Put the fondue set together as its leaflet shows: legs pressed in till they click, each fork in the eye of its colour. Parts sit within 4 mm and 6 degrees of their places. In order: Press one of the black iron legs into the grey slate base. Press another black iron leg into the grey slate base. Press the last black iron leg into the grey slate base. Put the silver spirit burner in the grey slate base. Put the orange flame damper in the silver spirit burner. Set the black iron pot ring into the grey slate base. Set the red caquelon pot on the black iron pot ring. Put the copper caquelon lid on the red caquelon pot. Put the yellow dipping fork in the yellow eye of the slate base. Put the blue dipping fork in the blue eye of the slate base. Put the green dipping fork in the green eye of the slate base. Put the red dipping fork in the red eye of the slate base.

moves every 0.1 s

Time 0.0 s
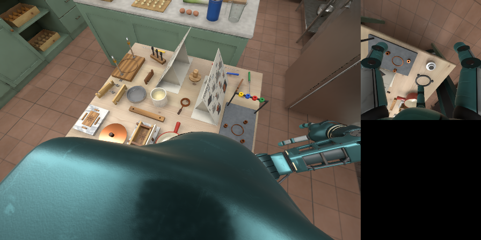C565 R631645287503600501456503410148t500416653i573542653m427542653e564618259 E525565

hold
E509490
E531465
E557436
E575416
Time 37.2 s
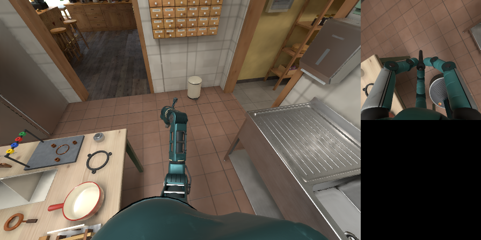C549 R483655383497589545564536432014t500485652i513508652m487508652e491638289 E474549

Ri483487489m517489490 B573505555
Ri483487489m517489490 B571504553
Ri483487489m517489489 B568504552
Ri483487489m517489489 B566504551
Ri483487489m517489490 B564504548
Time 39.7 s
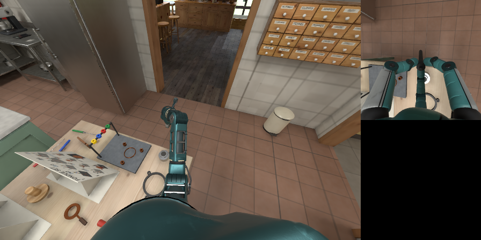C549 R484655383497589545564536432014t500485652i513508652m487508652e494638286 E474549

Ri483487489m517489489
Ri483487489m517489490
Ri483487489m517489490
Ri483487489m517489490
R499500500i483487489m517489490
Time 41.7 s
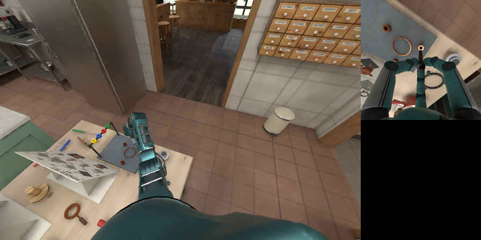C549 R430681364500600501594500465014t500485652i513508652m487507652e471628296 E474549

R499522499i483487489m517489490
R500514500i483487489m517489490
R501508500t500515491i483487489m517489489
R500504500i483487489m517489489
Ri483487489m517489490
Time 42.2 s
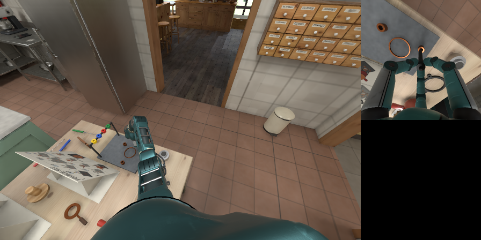C549 R430687364500600500594500465014t500485651i513508652m487507652e471627297 E474549

Rt500515492i483487489m517489490
Ri483487489m517489489
Ri483487489m517489489
Ri483487489m517489489
Ri483487489m517489490
Ri483487489m517489490
Ri483487489m517489490
R500501500500500498500i483487489m517489489
R501502501499500496500i483487489m517489489
R500503501i483487489m517489490
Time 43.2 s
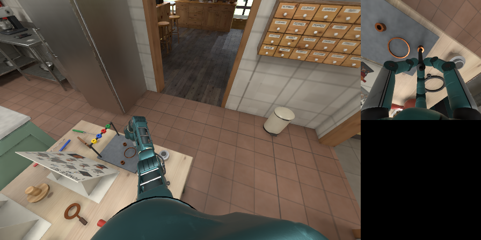C549 R430687364502600499594498465014t500485651i513508652m487507652e470626297 E474549

R500504501i483487489m517489490
R500506500i483487489m517489490
R500505500i483487489m517489490
R500506500i483487489m517489490
R500506500i483487489m517489490
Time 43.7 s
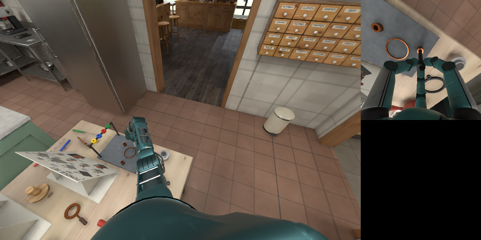C549 R430690365503600499594497465014t500485651i513508652m487508652e469625298 E474549

Ri483487488m517489489
R500501500i483487488m517489489
Ri483487489m517489490
Ri483487489m517489489
Ri483487489m517489489
R501504500i483487489m517489489
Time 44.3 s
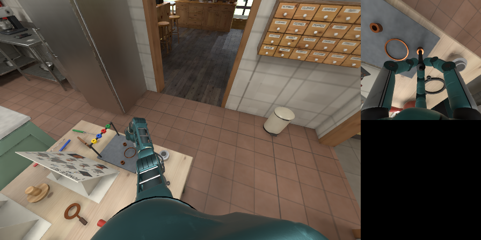C549 R430691365503600499594497465014t500485651i513508652m487507652e469625298 E474549

R501510500i483487489m517489490
R500511500i483487489m517489490
R499509500i483487489m517489490
R500509500i483487489m517489490
R501512499i483487489m517489490
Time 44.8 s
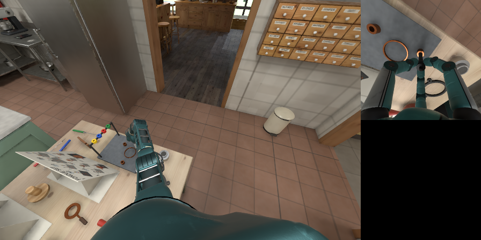C549 R430695366503600500594498465014t500485651i513508652m487507652e468624300 E474549

R501513499i483487489m517489490
Ri484487489m517489490
R501508499t500513494i481489489m519489489
R501503499
R501498499
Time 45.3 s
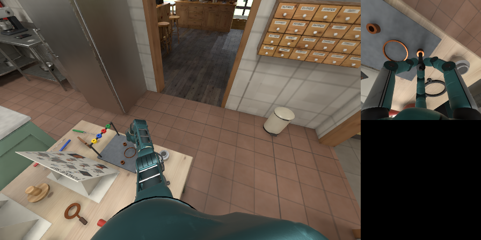C549 R430694365503600500594497465014t500484652i513508652m487507652e469624299 E474549

R501494499
R500493499
R500494500
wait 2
R500496500
R500498500t500511494i485491491m514492491
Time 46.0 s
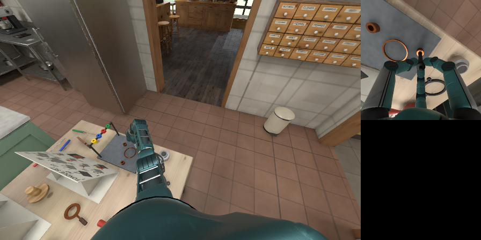C549 R431694364503600499594497465014t500484652i513508653m487507653e470625298 E474549

R500498500t500504498i495497497m505497497
Rt500499500i501500500m499500500
Rt500499500i501501500
R500499500t500498500i501501500m499501500
Rt500497500i502501500m499501500
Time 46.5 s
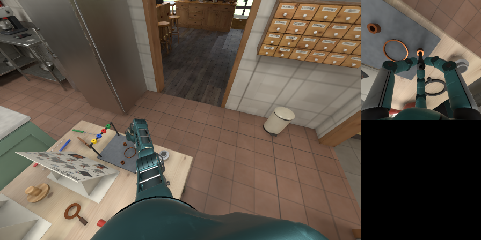C549 R430694365503600499594497465020t500482652i515509653m484509653e469625299 E474549

Rt500494500i505503499m495503499
Rt500496500m495503499
hold
Rm499501500
hold
hold
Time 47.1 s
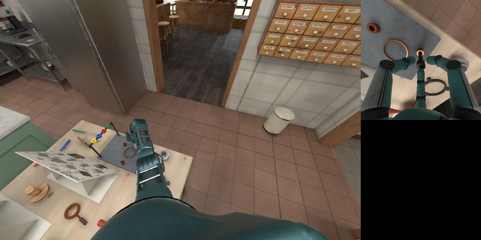C549 R430694365503600499594497465030t500477652i520512652m480512653e469625299 E474549

R500489500
R500476500501500500500t500497500i503502500m497501500
R502468500504501502500
R506467498508503505500t500497500i502501500
R512470497512504508500
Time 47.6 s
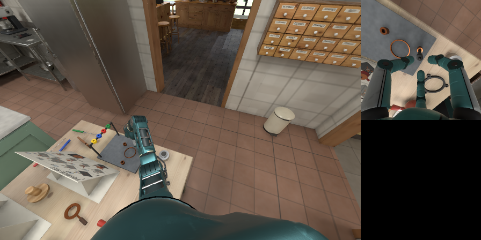C549 R431682365500600506593503463035t500474652i523513652m478513653e472630294 E474549

R516476496514505509500
R521480496514507509500
R525480496513510508500
R532477496510513507500
R538474496507515506500
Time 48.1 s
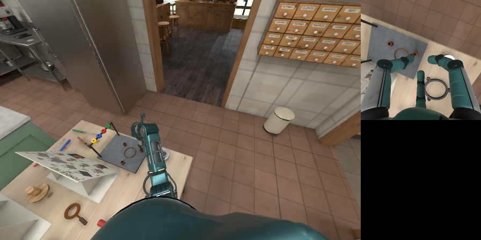C549 R445668363488594532583527451036t500474652i523513652m477513653e482642278 E474549

R542471496504516504500
R544470496503516503500
R544469496503515502500
R542471496503514501500
R536475497502510501500
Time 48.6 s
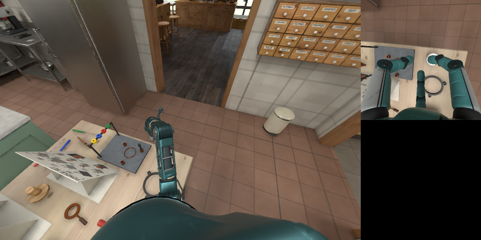C549 R465653361492591540567535434036t500473652i523513652m477513653e488645273 E474549

R528481498502505500500
R515489499
R505496500
R500500500
hold
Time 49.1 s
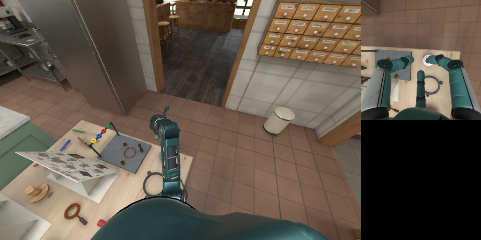C549 R473648360493591542564536432036t500473652i523513652m477513653e490644274 E474549

hold
hold
hold
B496500497
B491500493
B486500489
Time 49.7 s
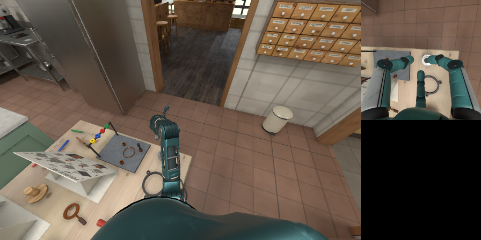C549 R473649360494591542564536432036t500473652i523513652m477513653e490644273 E474549

B482500486
B477500482
B472501479
B468501475
R501499499 B464501473
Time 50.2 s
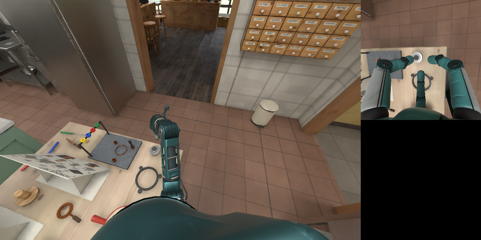C549 R473648360494591542564536432036t500473652i523513652m477513653e489644275 E474549

B460501470
B456501466
B452502463
B448502460
B445502459
